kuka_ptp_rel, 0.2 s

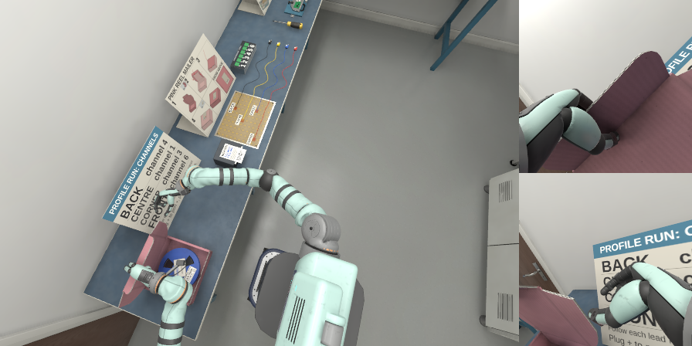R joints 51 41 -24 78 102 -51 53, 637 -127 224, 0 91 -42, 100 0 0, 15, tips 13 20 105, 13 59 105, 5 37 63. L joints 74 43 -63 106 26 -91 110, 621 74 273, 72 0 -70, -70 0 -72, 1, tips 12 -26 103, 15 -39 101, 5 -40 60. Torso joints 282. Base. Camera 209 -79 1175, 12 -32 -94, -94 -33 0

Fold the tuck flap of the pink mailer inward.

R: PTP_REL {A1 0.05, A2 0.03, A3 0.00, A4 0.01, A5 0.01, A6 -0.02, A7 0.05}
R: GRIP(15.3)
L: PTP_REL {A1 -1.98, A2 -0.22, A3 -3.14, A4 0.43, A5 -12.09, A6 0.13, A7 5.37}
L: GRIP(3.3)
L: SET_thumb({thumb_x -0.5, thumb_y 3.1, thumb_z 1.3})
L: SET_index({index_x -0.5, index_y -2.6, index_z 1.4})
